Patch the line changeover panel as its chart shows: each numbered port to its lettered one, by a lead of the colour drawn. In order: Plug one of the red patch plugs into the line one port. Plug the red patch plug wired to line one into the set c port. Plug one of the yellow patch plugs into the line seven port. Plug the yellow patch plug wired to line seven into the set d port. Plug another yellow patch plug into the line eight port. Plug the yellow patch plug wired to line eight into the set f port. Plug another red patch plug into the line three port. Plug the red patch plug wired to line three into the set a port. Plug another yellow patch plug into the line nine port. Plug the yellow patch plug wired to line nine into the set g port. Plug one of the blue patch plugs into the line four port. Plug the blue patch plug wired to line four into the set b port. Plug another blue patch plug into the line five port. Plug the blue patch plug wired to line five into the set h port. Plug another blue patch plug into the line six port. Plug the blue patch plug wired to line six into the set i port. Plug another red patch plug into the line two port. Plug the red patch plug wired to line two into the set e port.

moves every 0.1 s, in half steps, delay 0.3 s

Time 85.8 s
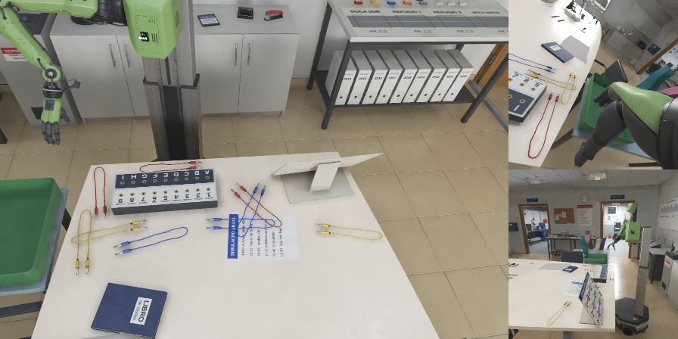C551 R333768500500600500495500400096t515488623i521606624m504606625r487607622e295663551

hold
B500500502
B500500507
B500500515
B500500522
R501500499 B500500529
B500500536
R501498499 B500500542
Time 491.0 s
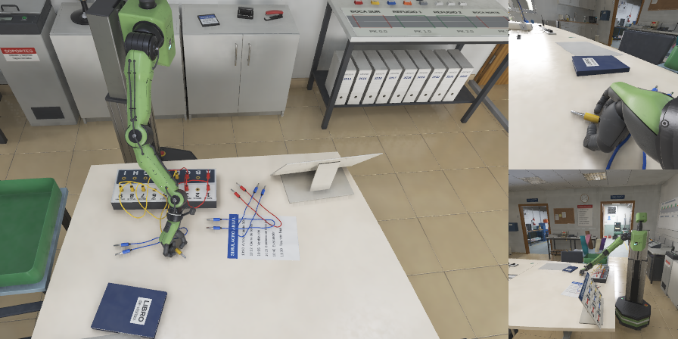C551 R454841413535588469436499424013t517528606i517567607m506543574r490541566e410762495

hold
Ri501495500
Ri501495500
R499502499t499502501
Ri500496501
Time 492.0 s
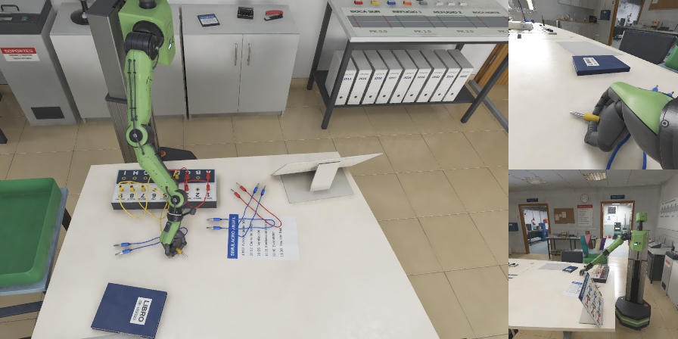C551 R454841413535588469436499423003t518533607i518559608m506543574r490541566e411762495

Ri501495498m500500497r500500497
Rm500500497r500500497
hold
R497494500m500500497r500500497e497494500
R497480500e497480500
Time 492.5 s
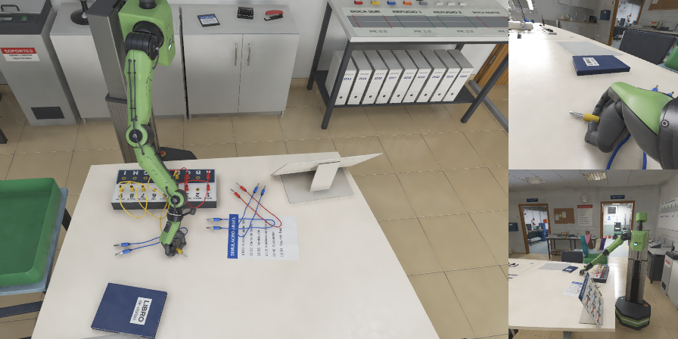C551 R454841413535588469436499423002t518533606i518557608m506543571r490541563e411762495

R500462500t500504498m500500497r500501497e499464499
R500450500t500502499i500497499m500500497e496456498
R499442501m500501499r500501500e489452497
R499446501m500501501e492454497
R499452499m500500502r500500502e499456499
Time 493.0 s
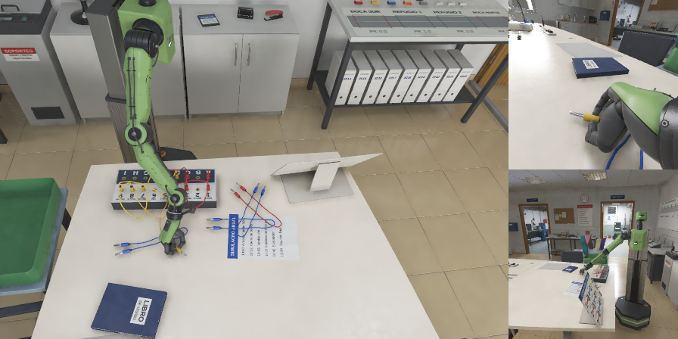C551 R454837413535588469435499424002t518534606i519558608m506543567r490541559e410758495

R500456500e500456500
R500454500e499456499
R499454501e499456499
R500454500e500456500
R500460500e504458502
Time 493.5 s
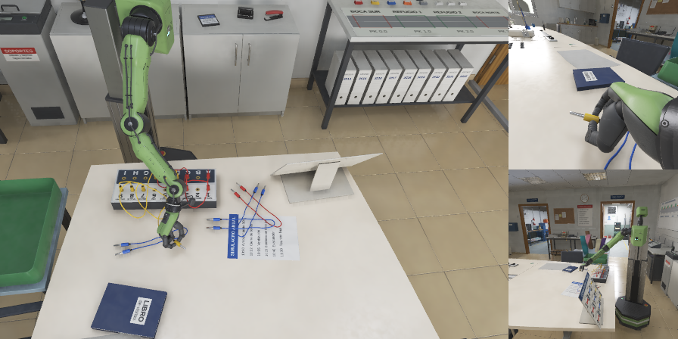C551 R454823413535588468435498424002t518534606i518558608m506544567r490542559e409745494

R500472500e508464503
R499488501e506482503
hold
hold
hold
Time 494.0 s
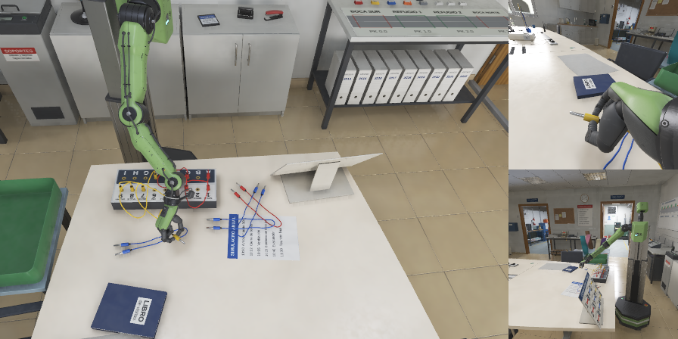C551 R453812413535588469435499424002t518534606i518558608m506544567r490542560e410733494

hold
R501500499498488504500
R501502499498472510500t500504498i501495497m500500501r500500501
R499502499497458514500t501508496i502491495m500501500r500500499
R499502499495446518500t501510495i502490494m500501498r500501498
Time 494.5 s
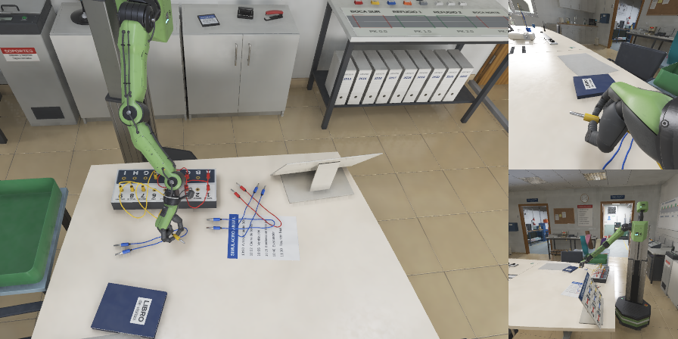C551 R454812413535589470436499423002t518534606i518558608m506544567r490542560e410733495

R499502501494438520500m500500497
R497502506491436522500i502490495m500500497r500501498
R498500507488434522500r500501498
R498496510487434521500m500501498
R497494514484434521500t501511495i501489494
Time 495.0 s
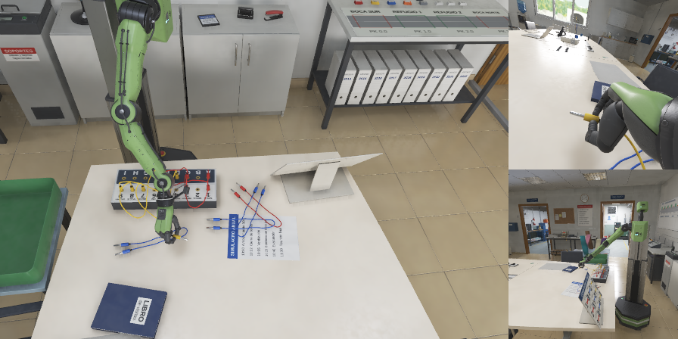C551 R453813413532593482480488403002t518534606i518557608m506544565r490543558e404731493

R497492517482436519500t501510495i501490494r500500499
R497490520481436518500t501511495i502489494
R496488523478436518500t501510496i502490495
R496486523477436516500t501511495i502489494
R498482524474436513500
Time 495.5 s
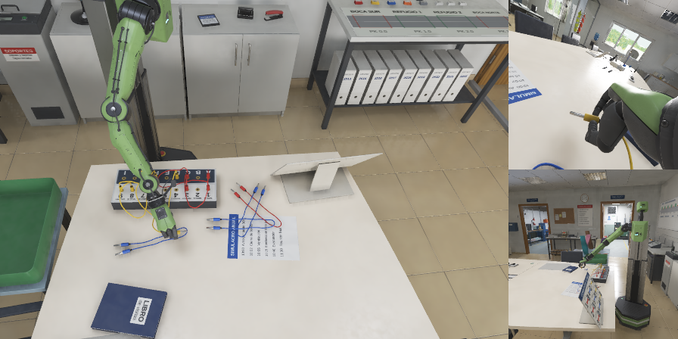C551 R452812417522596485543476413002t518534606i518557608m506545563r490543556e396728491

R498480527473436512500t502513493i503488492
R498478530471436510500t502515492i503486491
R499476531471438508500t502517490i503484489
R499474534470438503500t503519489i504483488
R499472537469438502500t503521488i504481487
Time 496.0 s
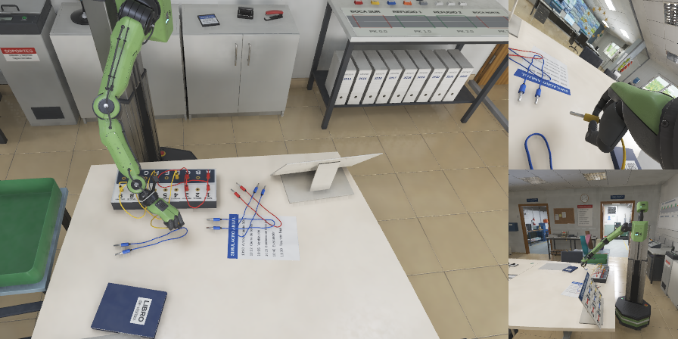C551 R452808423521594474587470462002t518534606i518557608m506545563r490543556e390723489

R499470540467438500500t503521487
R500470541466438496500
R497470544466440493500
R494470549466440490500
R493468554466440488500
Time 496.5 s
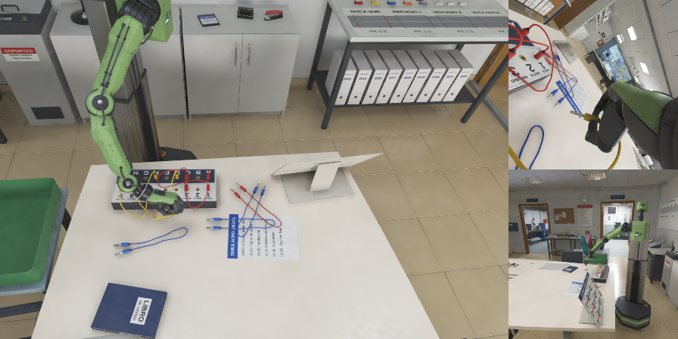C551 R452800432538585463592471527001t518535606i519556607m506545563r490543556e386717487

R487470559467440485500
R478472567468440481500
R463476581471440478500
R448482590472442476500
R430490595479450478500
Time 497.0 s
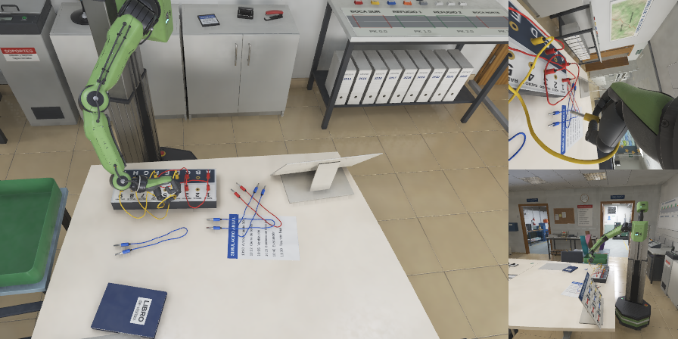C551 R451792447567566468558480579001t518535606i519557607m506545563r490543556e382712485

R419494595488460481500
R411498589493468484500
R405500586495476489500
R400504580496488490500
R401508573496500493500
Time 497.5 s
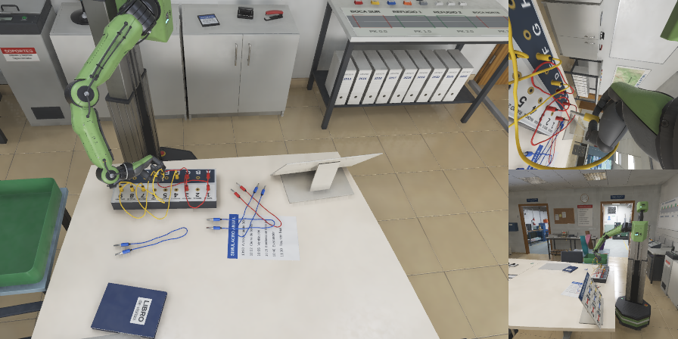C551 R434788472589546493513491599001t518535606i519557607m506545563r490543556e373707486

R426534553496518496500t503519489i504483489
R455560531497534497500t503519488i504482488
R481562515500534500500t502520487i504481487
R497552506501526501500
R501530501501514501500
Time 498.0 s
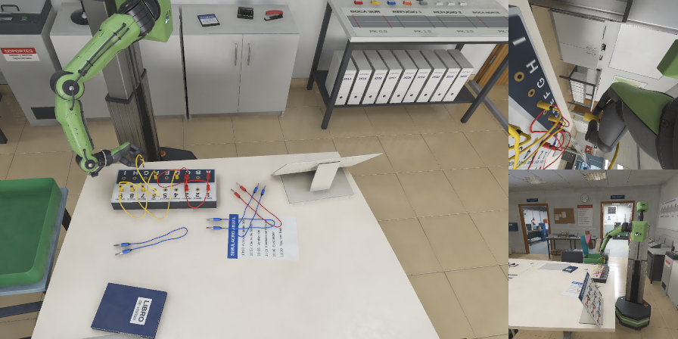C551 R411793490592538489514494599001t518535606i519557607m506545563r490543556e359706495

R501510501
Rt503519489i504482489
Rt502515492i503486492m500500499
Rt501510495i502490495r500501499
Rt501509495i502491495r500500499
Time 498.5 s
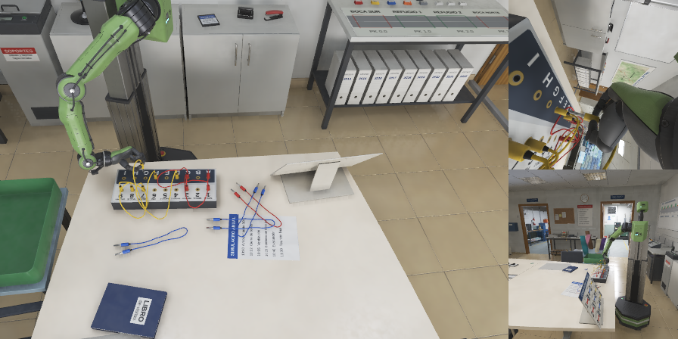C551 R410802490589538475530494595001t518535606i519557607m506545563r490543556e355716505

hold
Rt501510495m500500501r500500501
R500504500500502500500
R500514500501508501500
R499526501504512502500
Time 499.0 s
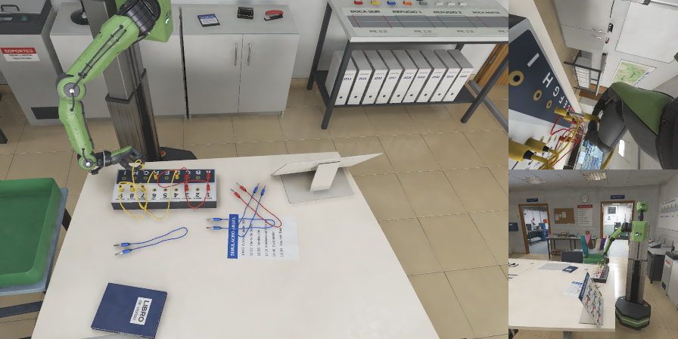C551 R410802490589539475530494595002t518534606i519557608m506545562r490543555e355716505

R498534504506516503500
R500536503504518502500
R501530501503514500500t501511494i501490494r500499500
R501522501501510501500t501510495i501491495
hold
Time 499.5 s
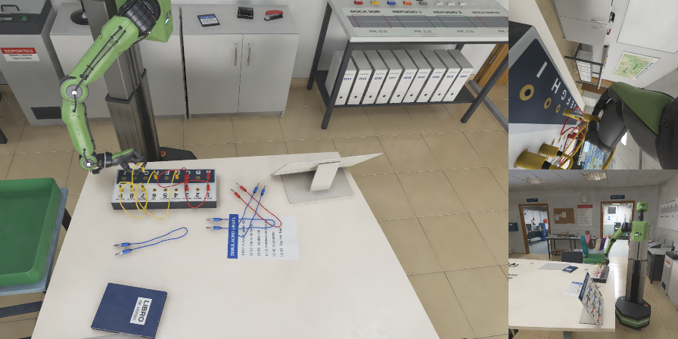C551 R410808490585541467540491591002t518534606i519557608m506545563r490544556e356721509

hold
hold
R500502500497500503500
R501506501494500505500
R500510503496502504500
R499512501499504501500
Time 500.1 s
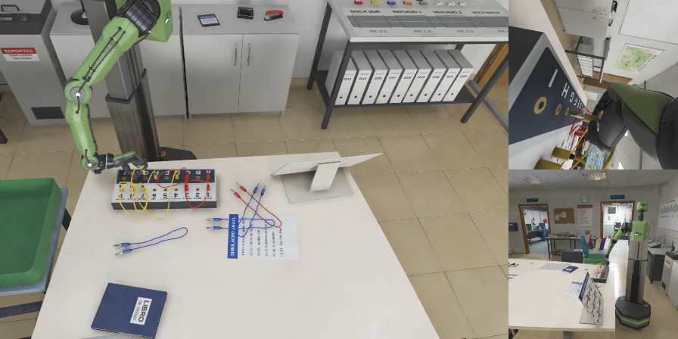C551 R410812490583541462545491589002t518534606i518557608m506545563r490543556e357725513

R500510500500504500500
R500508500
R500504500500502500500
hold
hold
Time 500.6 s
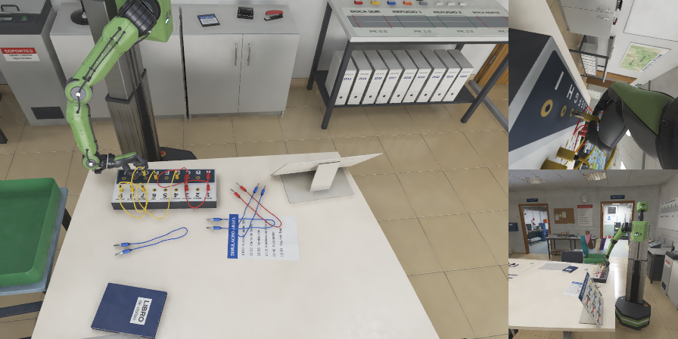C551 R410814490581542460547494588002t518534606i518557608m506545563r490543556e357726514

hold
R501504501500502500500
R501508501
R501510501500504500500
R500514500500506500500
R500518500500508500500t502511494i502490494
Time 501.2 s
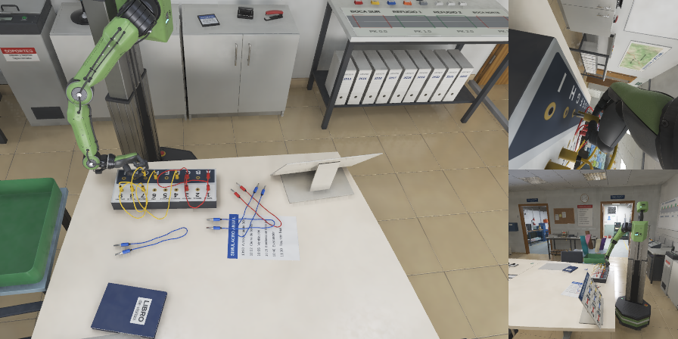C551 R410816490580542458549494587002t518534606i518557608m506545563r490543556e357727515

R500520500500508500500t502513493i502488493
R500520500500508500500t503515492i503486492
R499522499501508501500t504517491i502484490
R497522500500508503500t505518490i499481486
R500518500499506501500t507520489i503480486
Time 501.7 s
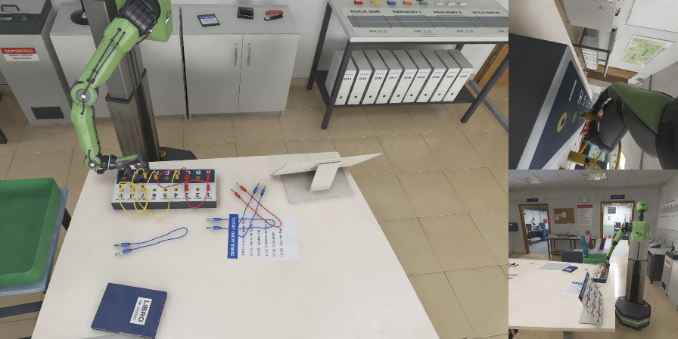C551 R410819490578542454553493584001t516535605i523557609m506545563r490543556e360731517

R500514500
R500510500500504500500
Rt508520489
R500508500t507520489
hold
